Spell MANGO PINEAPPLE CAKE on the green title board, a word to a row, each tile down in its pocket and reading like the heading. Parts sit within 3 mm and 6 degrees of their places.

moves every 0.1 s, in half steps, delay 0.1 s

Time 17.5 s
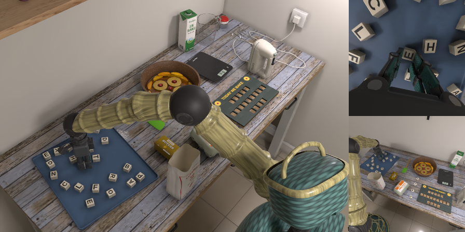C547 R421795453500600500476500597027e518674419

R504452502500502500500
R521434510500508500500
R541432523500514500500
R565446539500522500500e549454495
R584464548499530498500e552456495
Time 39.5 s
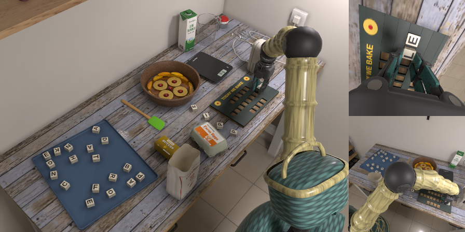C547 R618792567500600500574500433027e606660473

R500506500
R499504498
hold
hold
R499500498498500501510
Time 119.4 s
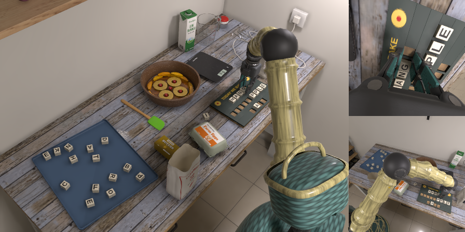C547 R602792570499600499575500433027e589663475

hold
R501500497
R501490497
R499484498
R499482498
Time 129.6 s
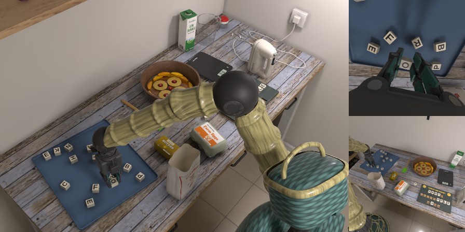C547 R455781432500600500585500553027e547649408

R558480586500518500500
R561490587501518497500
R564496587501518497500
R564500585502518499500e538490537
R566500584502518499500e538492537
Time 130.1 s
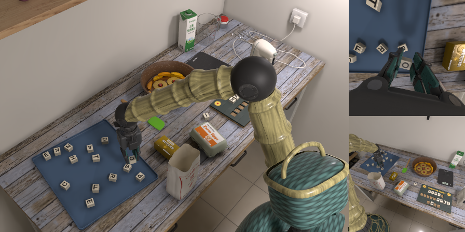C547 R472778455500600500593500537027e558645418

R567500585500518500500e535492532
R566498584500518500500e533492529
R569498581502518499500e532494527
R569500581502518499500e532496527
R569500581502518499500e531498530
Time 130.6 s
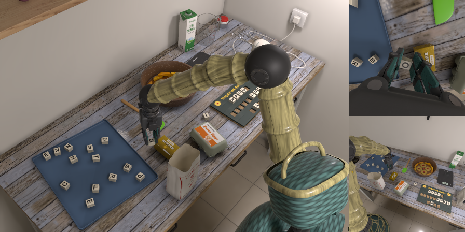C547 R491778478499600499598501521027e568644427

R571500580502518499500
R573500579502518499500
R574498578502518499500
R574498578502518499500
R575500575502518499500
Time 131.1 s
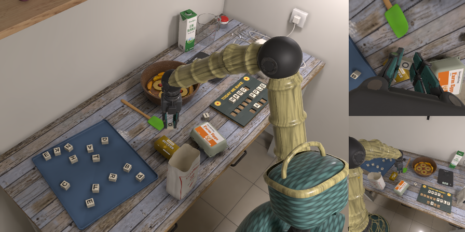C547 R511778500499600500600501504027e578643436

R575500575501518497500
R577500574501518497500e532506532
R577500574502518499500
R578498573502518499500
R579498571502518499500
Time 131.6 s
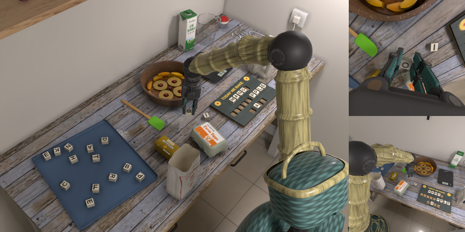C547 R532778520500600500599500486027e587645445

R581498569502518499500
R582500571500518500500
R583500570500518500500e533510533
R582500568502518499500e532512532
R583498566502518499500e530512528
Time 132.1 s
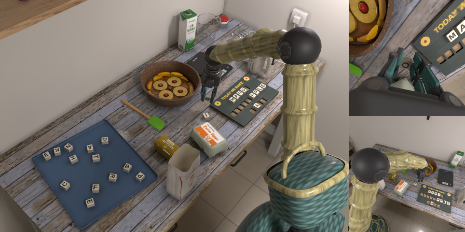C547 R555779540499600500595501469027e597648454

R584498564502518499500e528514529
R584500564502518499500e530514531
R584500564501518497500e524516530
R585500562501518497500e499516524
R587498561502518499500e496516524
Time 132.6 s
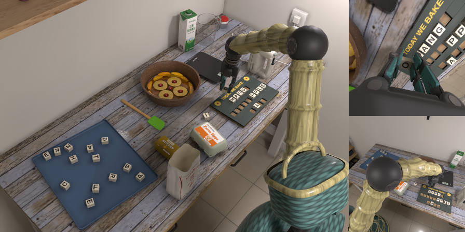C547 R579779557500600500589500454027e604652462

R587498558502518499500e494518528
R590500558500518500500e491522530
R582506554500518500500e501524535
R571514547502518499500e516524535
R552522533502516499500
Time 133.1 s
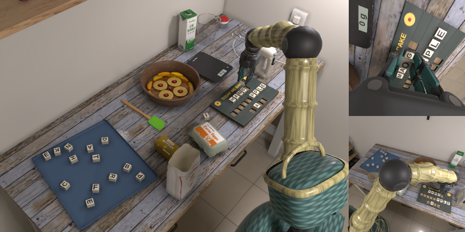C547 R602780573499600500579500439027e605658471

R534530519502512499500
R514526507502508499500
R504518500
R501508497500502500500
R499502498
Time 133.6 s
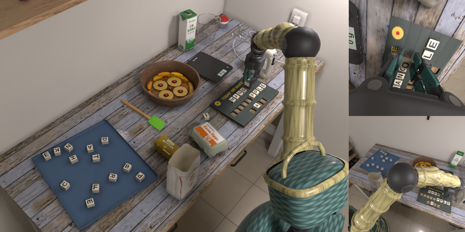C547 R607786575500600500575500434027e606661475

hold
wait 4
R498498497
hold
hold
hold
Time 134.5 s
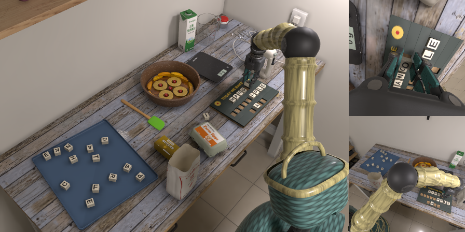C547 R606786575500600500575500434027e606661475

hold
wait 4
R499506498
R498514497502498499500
R499518498
R499516498
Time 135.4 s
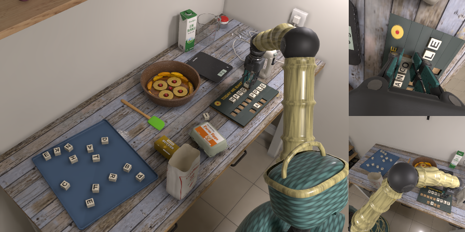C547 R606789575500600500575500434027e605662476

R501516497
R501516497
R499514498
R499510498
R499510498
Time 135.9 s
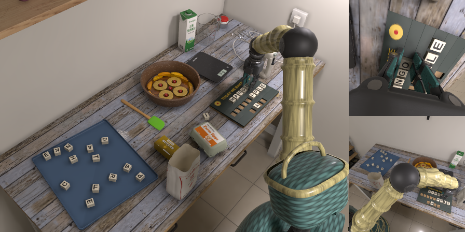C547 R606793575500600501575500434027e605663478

R499508498
hold
hold
R499498498500500500510
R499498498498500501509
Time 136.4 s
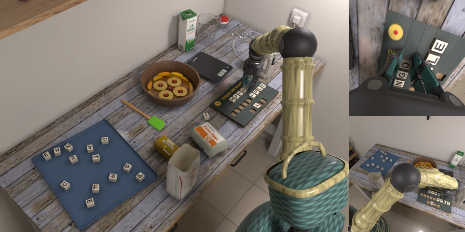C547 R606794575500600500575500434030e605664478

hold
hold
R499486498500500500504
R498464497
R483450485502494499500
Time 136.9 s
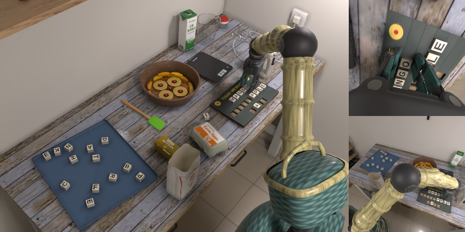C547 R606791575500600500575500434040e606663477

R457446466502484499500
R432456451500474500500
R419472441500468500500
R411486436500464500500e488474460
R408496435499462498500e489478464
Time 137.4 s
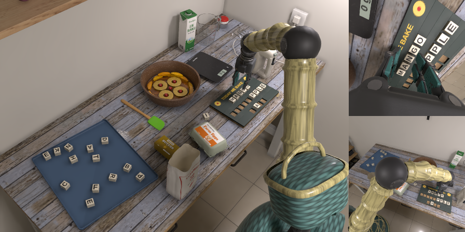C547 R588781562500600501589500455040e601654465

R407498436498460501500e487480468
R407498436498460501500e484484472
R407498436500462500500e483486473
R406498439500462500500
R406498439498462501500
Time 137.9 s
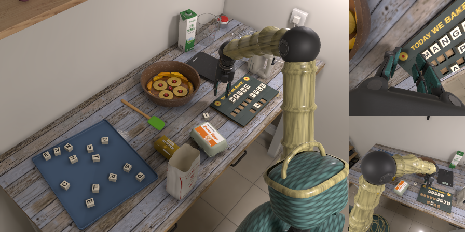C547 R562781545501600501600499490040e596649456

R406498439498462501500
R404500440499462503500
R405498442499462503500
R405500442498462501500
R404500443498462501500
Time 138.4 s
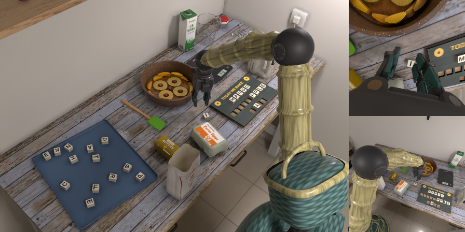C547 R536781529500600500596500527040e589648451

R404500443500462500500
R405498445500462500500e476504499
R403498446499462503500e476508504
R401500447499462503500e471510502
R401500447498462501500e463512502
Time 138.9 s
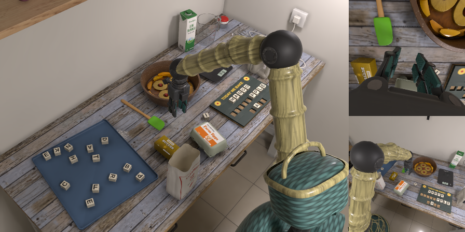C547 R510781514500600501581499559040e580649450

R401498447498462501500e462512503
R403498449498462501500e460514504
R401500450499462503500e458518505
R401500450499462503500e456520505
R401500450500462500500e453522504
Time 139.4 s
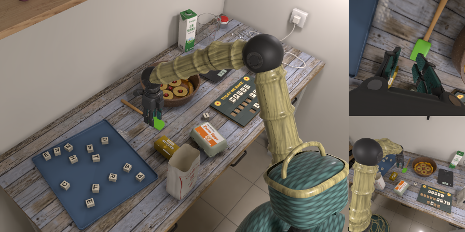C547 R483781500500600500554500584040e567654450

R399498451501462502500
R400500452499462503500
R400500452498462501500
R400500452498462501500
R399500454499462503500
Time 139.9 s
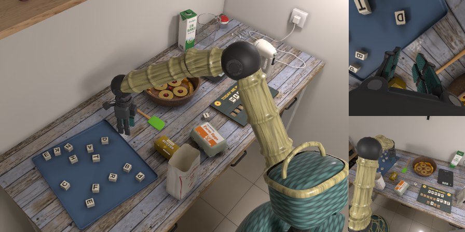C547 R455781487501600500520500598040e552662451

R400500455501462502500
R404502458501462502500
R408504461499462503500
R427512468498464501500
R448520479498470501500
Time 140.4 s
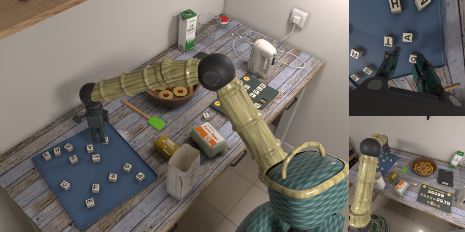C547 R430782476501600500485500599040e536673451

R470524486501476502500
R490520495501480502500
R499512498499486503500
R500506500
R500502500500500500500
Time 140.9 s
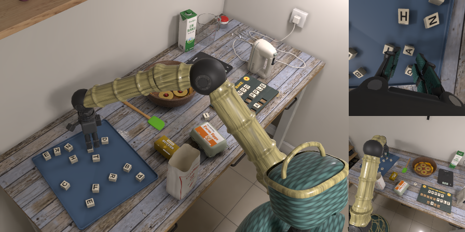C547 R426787475500600500469500595040e532677453

R500500500
hold
hold
hold
hold
R503500501
